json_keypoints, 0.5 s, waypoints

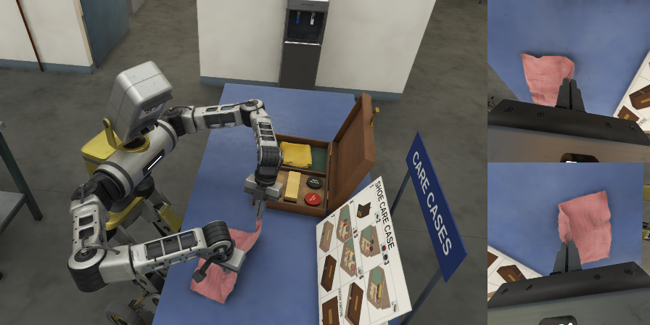R 479 -194 119, 1 24 -97, -100 0 -1, 2. L 481 31 120, 1 -25 -97, 100 0 1, 2. Base. Camera 744 -717 1037, -30 69 -66, 91 42 3
{"right": {"points": [478.3, -223.2, 235.6, 490.1, -193.8, 119.3, 468.0, -193.9, 119.2]}, "left": {"points": [479.3, 60.0, 236.3, 491.6, 30.6, 120.2, 469.9, 30.6, 119.9]}, "base": [0.0, 0.0, 0.000]}

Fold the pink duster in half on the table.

{"right": {"points": [545.7, -224.2, 180.7, 565.4, -194.6, 65.7, 545.4, -194.5, 64.0]}, "left": {"points": [545.8, 59.8, 182.7, 567.1, 30.6, 67.8, 546.3, 30.5, 65.8]}}
